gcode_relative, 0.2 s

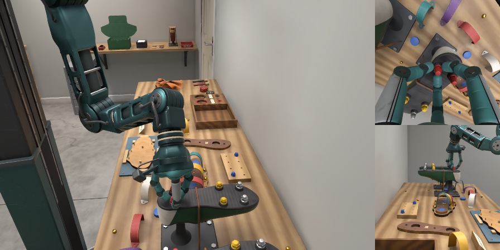R 277 -281 179, -1 1 -100, 5 100 1, 19, tips 0 -18 153, 16 9 152, -15 9 152. Camera 193 -776 654, 21 86 -47, 97 -25 -2

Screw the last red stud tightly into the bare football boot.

G91 G1 X-0.4 Y0.9 Z0.2 A0.3 B-0.3 C21.5 S19.8
M100 (middle) -1.8 0.4 0.2
